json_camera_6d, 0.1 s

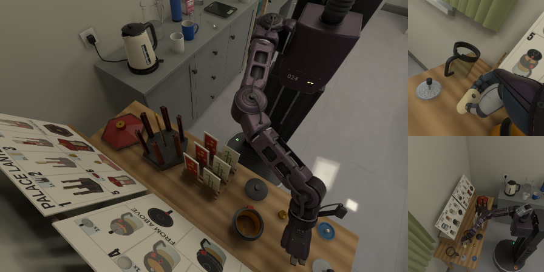R 261 314 539, 23 60 76, -39 78 -49, 24, tips 13 21 104, 21 57 105, 4 57 105, -8 33 51, -17 33 46. Base. Camera 732, 1 -54 -84
{"arm": {"position": [0.261, 0.314, 0.539], "rotation": [0.890, 0.183, -0.417, -0.391, 0.777, -0.493], "gripper": 0.024, "thumb": [0.013, 0.021, 0.104], "index": [0.021, 0.057, 0.105], "middle": [0.004, 0.057, 0.105], "ring": [-0.008, 0.033, 0.051], "little": [-0.017, 0.033, 0.046]}, "base": [0.000, 0.000, 0.000]}

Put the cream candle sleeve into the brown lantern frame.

{"arm": {"position": [0.233, 0.282, 0.505], "rotation": [0.841, 0.278, -0.465, -0.493, 0.749, -0.444], "gripper": 0.009, "thumb": [0.015, 0.042, 0.097], "index": [0.019, 0.046, 0.102], "middle": [0.004, 0.046, 0.101], "ring": [-0.008, 0.033, 0.049], "little": [-0.017, 0.033, 0.044]}, "base": [0.000, 0.000, 0.000]}
